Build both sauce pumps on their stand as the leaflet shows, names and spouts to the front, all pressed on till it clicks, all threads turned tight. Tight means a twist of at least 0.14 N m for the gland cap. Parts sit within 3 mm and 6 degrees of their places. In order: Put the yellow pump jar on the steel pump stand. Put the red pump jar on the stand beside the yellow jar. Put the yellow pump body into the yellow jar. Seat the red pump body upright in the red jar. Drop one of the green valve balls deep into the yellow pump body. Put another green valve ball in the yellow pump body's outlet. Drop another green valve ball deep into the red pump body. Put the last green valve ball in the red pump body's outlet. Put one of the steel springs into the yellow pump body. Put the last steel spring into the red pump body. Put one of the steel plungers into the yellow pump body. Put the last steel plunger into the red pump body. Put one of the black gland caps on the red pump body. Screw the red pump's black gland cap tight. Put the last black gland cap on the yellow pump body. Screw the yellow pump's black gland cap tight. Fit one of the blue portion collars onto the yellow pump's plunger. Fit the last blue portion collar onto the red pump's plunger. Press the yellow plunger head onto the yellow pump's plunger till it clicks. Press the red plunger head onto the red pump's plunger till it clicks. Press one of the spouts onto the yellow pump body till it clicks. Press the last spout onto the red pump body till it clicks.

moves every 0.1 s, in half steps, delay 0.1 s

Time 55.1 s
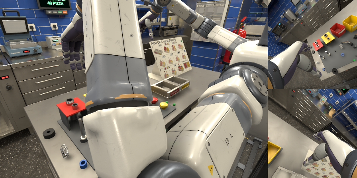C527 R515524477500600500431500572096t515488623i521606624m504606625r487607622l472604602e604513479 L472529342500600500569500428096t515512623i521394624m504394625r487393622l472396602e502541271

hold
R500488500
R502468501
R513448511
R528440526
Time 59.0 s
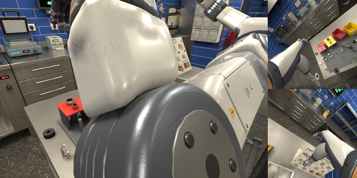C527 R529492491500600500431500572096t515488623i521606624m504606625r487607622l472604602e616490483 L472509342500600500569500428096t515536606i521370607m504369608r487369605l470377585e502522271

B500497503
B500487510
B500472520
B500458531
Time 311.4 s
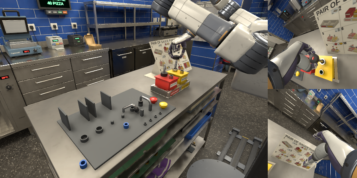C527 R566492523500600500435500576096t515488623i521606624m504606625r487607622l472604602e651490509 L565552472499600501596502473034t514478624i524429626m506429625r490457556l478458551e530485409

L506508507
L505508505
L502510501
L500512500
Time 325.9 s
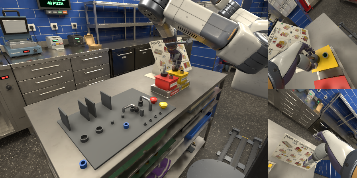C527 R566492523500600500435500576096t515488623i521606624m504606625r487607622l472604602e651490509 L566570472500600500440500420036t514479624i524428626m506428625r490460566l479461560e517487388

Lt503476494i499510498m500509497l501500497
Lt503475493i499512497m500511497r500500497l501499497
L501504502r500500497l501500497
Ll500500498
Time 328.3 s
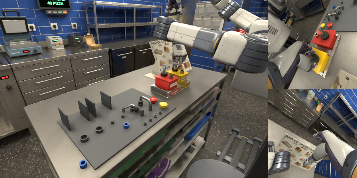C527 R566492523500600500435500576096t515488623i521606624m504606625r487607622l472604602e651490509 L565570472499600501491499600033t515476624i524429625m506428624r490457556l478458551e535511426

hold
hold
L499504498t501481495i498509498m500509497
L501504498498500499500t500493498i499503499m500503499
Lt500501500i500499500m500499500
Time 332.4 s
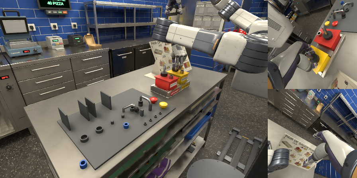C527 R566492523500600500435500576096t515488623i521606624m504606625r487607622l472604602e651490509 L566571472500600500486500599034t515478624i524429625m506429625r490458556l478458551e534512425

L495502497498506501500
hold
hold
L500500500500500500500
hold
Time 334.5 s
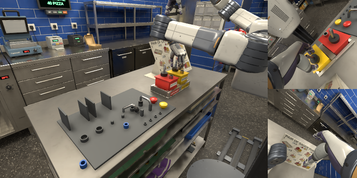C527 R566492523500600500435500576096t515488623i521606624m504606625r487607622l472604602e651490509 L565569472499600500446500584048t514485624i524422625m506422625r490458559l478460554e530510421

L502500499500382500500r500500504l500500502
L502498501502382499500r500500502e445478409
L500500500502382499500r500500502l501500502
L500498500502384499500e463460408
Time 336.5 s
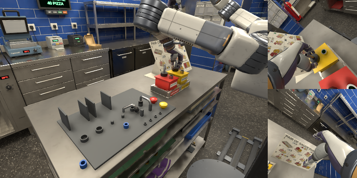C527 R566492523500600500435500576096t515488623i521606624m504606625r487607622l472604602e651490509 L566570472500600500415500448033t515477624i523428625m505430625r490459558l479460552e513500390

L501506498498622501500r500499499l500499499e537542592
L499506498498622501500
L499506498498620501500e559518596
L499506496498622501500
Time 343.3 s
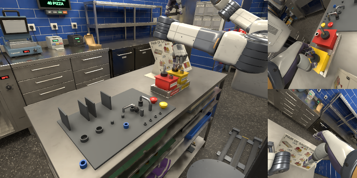C527 R566492523500600500435500576096t515488623i521606624m504606625r487607622l472604602e651490509 L566570472500600501491499600032t515476624i524429625m506430625r490457556l478458551e535511426

hold
hold
L500500500500500500500
hold
hold
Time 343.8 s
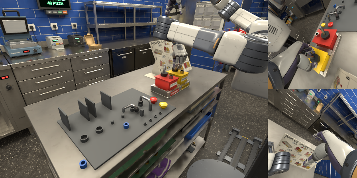C527 R566492523500600500435500576096t515488623i521606624m504606625r487607622l472604602e651490509 L566570472499600502491498600032t515476624i524429625m506430625r490457556l478458551e535510426

hold
L496504499498502499500t502484496i498508498m500507498
L495508497t500496500i500502500m500502500
L495506497t500501500i500498500m500499500
L495504497498492501500t501503500i501496500m500496500
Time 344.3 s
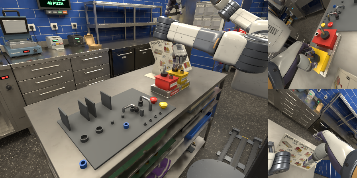C527 R566492523500600500435500576096t515488623i521606624m504606625r487607622l472604602e651490509 L566570472500600501491499600033t515477624i524429625m506429625r490457556l478458551e535511426

L496500499498456499500t501506500i500493500m500493500r500500501l500500501
L498494499498414499500t501506500i500495500m500492500r500501504l500501503e467504469
L499492498500390500500m500496500r500503505l501503504
L499494498500384500500t500501500m500499500r500502506l501502505e442498437
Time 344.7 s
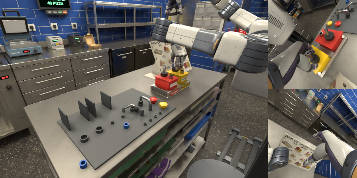C527 R566492523500600500435500576096t515488623i521606624m504606625r487607622l472604602e651490509 L565570472500600500455500589047t515484624i524422625m506422625r490458558l478459553e530512421

L502498499502382499500i499500500m500501500r500501503l500501503
L502500499501380498500r500500502l500500502e438488415
L502500499501382498500r500500502l500500502
L500498500499380498500e450476404
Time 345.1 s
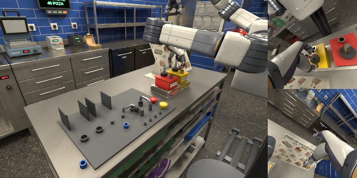C527 R566492523500600500435500576096t515488623i521606624m504606625r487607622l472604602e651490509 L566570472499600500408499539047t515484624i524422625m506422625r490460562l478461556e520511409

L500498500500382500500r500500502l501500502e464460410
L502498501502384499500t500494500i500505500m500506500r500500502l501500502
L502504501504396499500t500488500i500512500m500512500e496426437
L502508499504408499500t500492500i500508500m500508500l500500501
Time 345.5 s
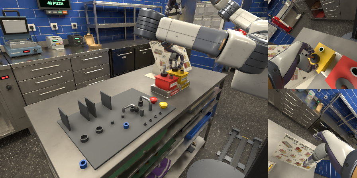C527 R566492523500600500435500576096t515488623i521606624m504606625r487607622l472604602e651490509 L565570472499600499409499459045t515483624i523423625m506423625r490460565l479461559e513504392

L502510499502424499500t500494499i500502500m500502500l500500499
L500510500500454500500t502484496i499505498m500505497r500500497l500500498
L500508500t503475492i498510497m500509496l501500497
Lt504475493r500500497
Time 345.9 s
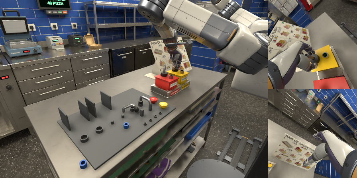C527 R566492523500600500435500576096t515488623i521606624m504606625r487607622l472604602e651490509 L566570472500600501441500419034t514478624i524429625m506429625r490460565l479461559e517487388

Lt503475493i499512498m500512497r500500497l501499497
hold
Lr500500497l500500498
Li498511497r500500497l500500498
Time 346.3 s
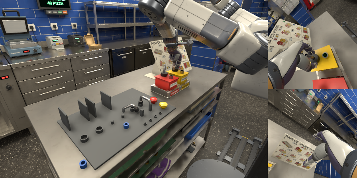C527 R566492523500600500435500576096t515488623i521606624m504606625r487607622l472604602e651490509 L566570472500600501442500418032t515477624i524430625m507429625r491460561l479460555e518486388

L500508500498526501500
L500508500498560501500e462594506
L498508501499588498500m499511496r499499498l500499498e466612521
L500508500499604498500e490594548
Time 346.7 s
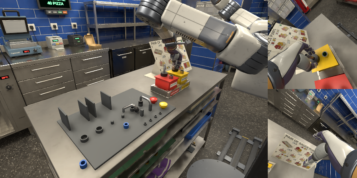C527 R566492523500600500435500576096t515488623i521606624m504606625r487607622l472604602e651490509 L566570472499600500429499429032t515477624i524430625m507430625r491460558l479460553e514495388

L500508500499614498500e510574570
L502508499500620500500r500498499l500499499e527558584
L499508498499622498500e542540594
L499508498498620499500e552528594
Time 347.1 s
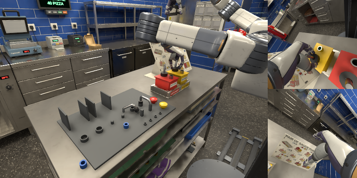C527 R566492523500600500435500576096t515488623i521606624m504606625r487607622l472604602e651490509 L566570472499600501400499495032t516477624i524429625m506430625r490459557l478459551e515509399

L499508498498622499500e560522592
L500508500498622501500e563512581
L499508498498620501500e563504572
L499508498498622501500e560498563
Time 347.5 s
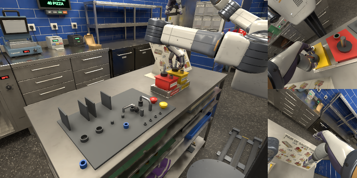C527 R566492523500600500435500576096t515488623i521606624m504606625r487607622l472604602e651490509 L565570472500600501428499569032t516477624i524430625m506430625r490457556l478459551e526513417

L499508498498610499500e547496545
L499506498496570499500
L499506498496530499500
hold
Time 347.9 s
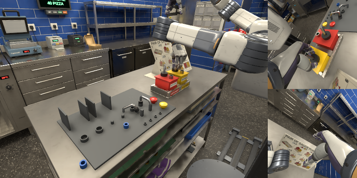C527 R566492523500600500435500576096t515488623i521606624m504606625r487607622l472604602e651490509 L565570472500600501488499599032t516477624i524430625m506430625r490457556l478459551e535511425

hold
L500500500500500500500t500475493
hold
hold
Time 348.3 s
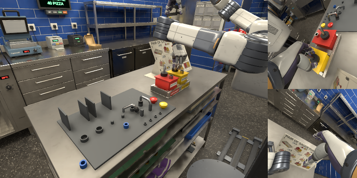C527 R566492523500600500435500576096t515488623i521606624m504606625r487607622l472604602e651490509 L565570472499600501490499600032t516476624i524430625m506429625r490457556l478459551e535511426

hold
hold
L500500500500500500500
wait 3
L499504498t500484496i499507499m500507498
L499508498498502499500t500496500i500502500m500502500
L499506498t500501500i500498500m500498500
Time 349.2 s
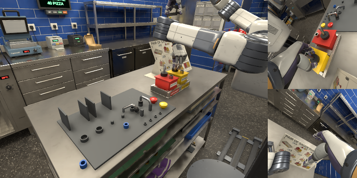C527 R566492523500600500435500576096t515488623i521606624m504606625r487607622l472604602e651490509 L565570472499600501491499600032t515477624i524430625m506429625r490457556l478459551e535511425

L499504498498494499500t500503500i500496500m500496500
L499500498500456500500t500506500i500493500m500493500r500500501l500500501
L500494500500414500500t500506500r500500503l500501503e467502469
L500492500500390500500i500497500m501497500r500501503
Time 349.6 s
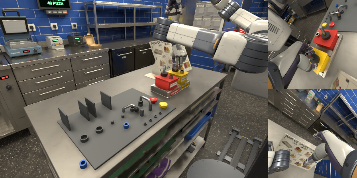C527 R566492523500600500435500576096t515488623i521606624m504606625r487607622l472604602e651490509 L566570472500600500473500596043t515482624i524424625m506424625r490458557l478459551e532512423

L499496498499384498500t500501500r500502507l501502505e442502439
L501498498499382498500l500500503
L500500500499380498500r500500504l500500503e438490415
L500500500500380500500r500500502l500500502
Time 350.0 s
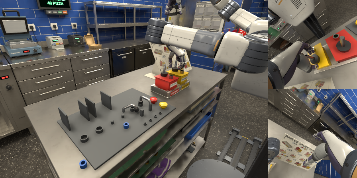C527 R566492523500600500435500576096t515488623i521606624m504606625r487607622l472604602e651490509 L566570472500600500417500556047t515485624i524422625m506422625r490460563l478460556e523512414

L500498500502382499500r500500502e450472404
L502498499502382499500l500500501
L501500502502386499500t500494500i500505500m500505500l501501502e478442419
L502504501502396499500t500488500i500512500m500512500
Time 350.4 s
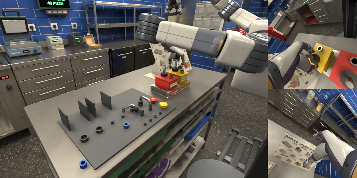C527 R566492523500600500435500576096t515488623i521606624m504606625r487607622l472604602e651490509 L566570472499600499405499468047t515484624i524423625m506422625r490459566l478460558e512504392

L502508501502408499500t500495500i500505500m500505500e515412463
L502510499502424499500t501493498i500502499m500502499r500500499l500500499e531404485
L500508500502454499500t503482496i499504499m499504498r500500497l500500498e529432499
L500506500t504473493i498510498m499509497l501500497e515470502
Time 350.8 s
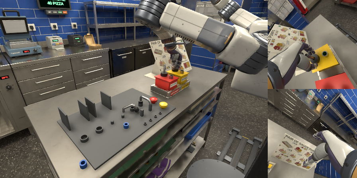C527 R566492523500600500435500576096t515488623i521606624m504606625r487607622l472604602e651490509 L566571472500600500440500420036t514479624i524429625m507428625r490460565l479461559e517488387

Lr500500497
Lt503474493i499512498m500512497r500500497l501499497
Lr500500497
Lr500500497l500500498
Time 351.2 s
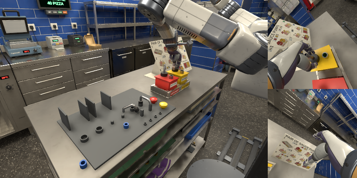C527 R566492523500600500435500576096t515488623i521606624m504606625r487607622l472604602e651490509 L566570472500600501442501418033t515477624i523429625m506429624r490460562l479461556e517487387

Lr500500497l500500498
L500506500498522501500
L500506500498550501500
L498506501498570501500t502474492i498510497m500510497r499499498l500499498e469596515
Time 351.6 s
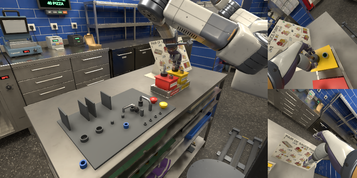C527 R566492523500600500435500576096t515488623i521606624m504606625r487607622l472604602e651490509 L566570472500600501439501421033t515478624i524430625m506430625r491460559l479460553e516489387

L500506500500576500500
L500506500500574500500e498560538
L500506500498566501500t501474492r500499499l500499499
L502506499498560501500
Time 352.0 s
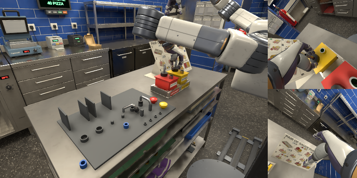C527 R566492523500600500435500576096t515488623i521606624m504606625r487607622l472604602e651490509 L566571472500600501410501457033t516477624i523430625m506429625r490459557l479459551e512505391

L502506499498558501500
L500506500500558500500r500498499e519520547
L500506500500558500500
L502506499498558501500
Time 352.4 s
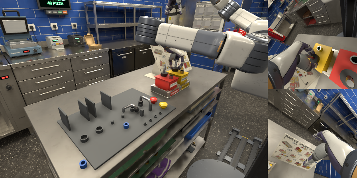C527 R566492523500600500435500576096t515488623i521606624m504606625r487607622l472604602e651490509 L566571472500600500400500495033t516477624i523430625m506429625r490458556l478459551e514511399

L502506499498558501500e528510551
L502506499498558501500
L502506499500558500500
L502506499500558500500
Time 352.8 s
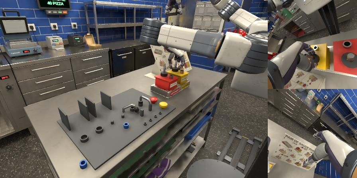C527 R566492523500600500435500576096t515488623i521606624m504606625r487607622l472604602e651490509 L565571472500600500406500533033t515477624i523430625m506429625r490457556l478459551e519512408

L502506499500558500500e533502545
L502506499498558501500t500475492
L501506498498560501500
L499506498500558500500
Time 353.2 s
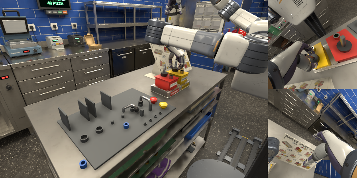C527 R566492523500600500435500576096t515488623i521606624m504606625r487607622l472604602e651490509 L565571472500600500425500566033t515477624i523430625m506429625r490457556l478459551e525513416

L499506498500558500500e529498532
L499506498500558500500
L499506498498558501500
L499506498498548501500
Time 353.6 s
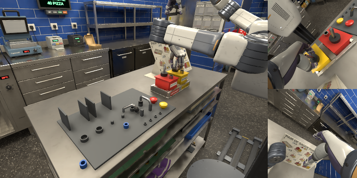C527 R566492523500600500435500576096t515488623i521606624m504606625r487607622l472604602e651490509 L565571472500600500455500589033t516478624i523430625m506430625r490457556l478459551e531513422

L498500501500490500500e494502493
Le486502487
hold
hold
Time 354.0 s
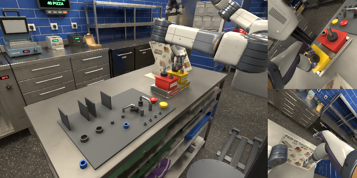C527 R566492523500600500435500576096t515488623i521606624m504606625r487607622l472604602e651490509 L565571472500600500459500591032t513477624i523429625m506430625r490457556l478459551e531513423

hold
L501506498500504500500
L501508496500508500500
L501506496502510499500
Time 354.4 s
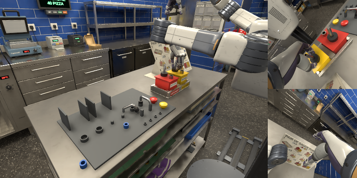C527 R566492523500600500435500576096t515488623i521606624m504606625r487607622l472604602e651490509 L565571472500600500460500592032t513477624i523429625m506430625r490457556l478459551e531513423

L501506498500510500500
L499506498500508500500
hold
hold
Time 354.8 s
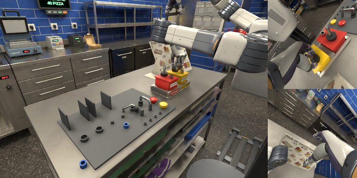C527 R566492523500600500435500576096t515488623i521606624m504606625r487607622l472604602e651490509 L566571472500600500465500594032t514477624i523429625m506431624r490457556l478459551e532513423

L499506498500520500500
L499506498500540500500e516494512
L499506498500552500500
L498506499500550500500e518484512
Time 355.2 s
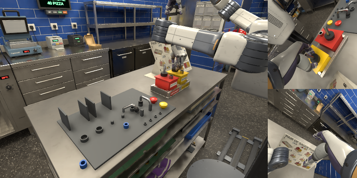C527 R566492523500600500435500576096t515488623i521606624m504606625r487607622l472604602e651490509 L566571472500600500477500597032t516477624i523429625m506431624r490457556l478459551e533513425

L496506499500534500500
Lt494475493i500513497m500507498
L496502499500492500500
hold
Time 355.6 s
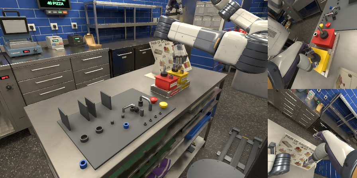C527 R566492523500600500435500576096t515488623i521606624m504606625r487607622l472604602e651490509 L566571472500600501498499600032t520477624i522428625m505432624r490457556l478459551e536511426

Lt492476492
L498502499
hold
L498504499500504500500
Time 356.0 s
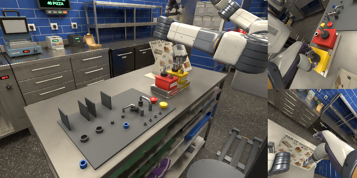C527 R566492523500600500435500576096t515488623i521606624m504606625r487607622l472604602e651490509 L566570472500600501493499600031t516476624i523428625m505432625r490457556l478459551e535511426

L496504499498508501500
L496504499498512501500
L496506499498512501500
L496506499500510500500
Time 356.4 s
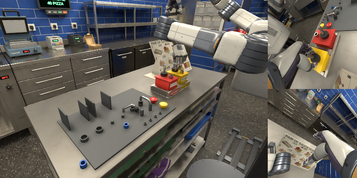C527 R566492523500600500435500576096t515488623i521606624m504606625r487607622l472604602e651490509 L566570472500600500496500600031t515476624i523428625m505432625r490457556l478459551e536511426

hold
hold
L498500501500500500500
Lt496477494m502508497
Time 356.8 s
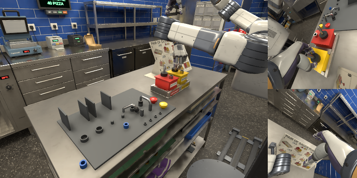C527 R566492523500600500435500576096t515488623i521606624m504606625r487607622l472604602e651490509 L566570472500600500499500600031t515476623i523428625m505432625r490457556l478459551e536511426

hold
hold
L498500501500500500500
hold
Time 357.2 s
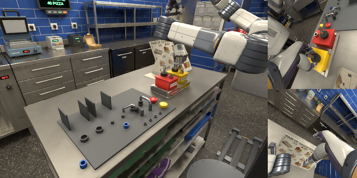C527 R566492523500600500435500576096t515488623i521606624m504606625r487607622l472604602e651490509 L567570472500600501498499600031t514475624i523428625m506431625r490457556l478459551e536511426

hold
hold
L500500500500500500500
hold
Lt498483495i499513497m500508496
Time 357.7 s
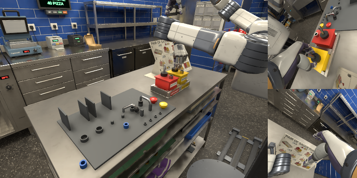C527 R566492523500600500435500576096t515488623i521606624m504606625r487607622l472604602e651490509 L567570472500600501496499600030t513474624i524428625m506431625r490457556l478459551e536511426

Lt498489497i499510498m500505497r500501501l500500501
Lt498495499i500507499m500502499r500501502
Lt499497499i500504499m500501499r500500501
Lt500499500i500501500m500500501r500499499l500500499
Lt500501500i500498500m500498501
Lt501503500i500496500m500496500
Lt501508500i500493500m500492500r500501501l501500501
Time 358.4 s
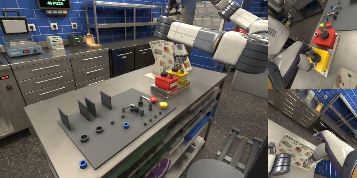C527 R566492523500600500435500576096t515488623i521606624m504606625r487607622l472604602e651490509 L567570472500600501496499600032t512476624i524426625m506430625r490457556l478459551e536510426

Lt502509500m500492500l501501503
Lt502506500i499500500m500496500r500502506l501502506
L500500500r500501504l500501504
Lt501500501r500501506
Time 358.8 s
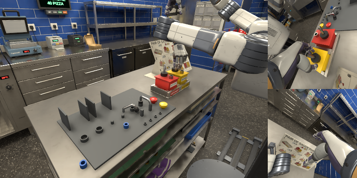C527 R566492523500600500435500576096t515488623i521606624m504606625r487607622l472604602e651490509 L566570472500600501497499600048t514484624i524420625m506422625r490458558l478460554e536511426

Lr500501505l500500502
hold
hold
L498486499498508501500l500500502e506480500
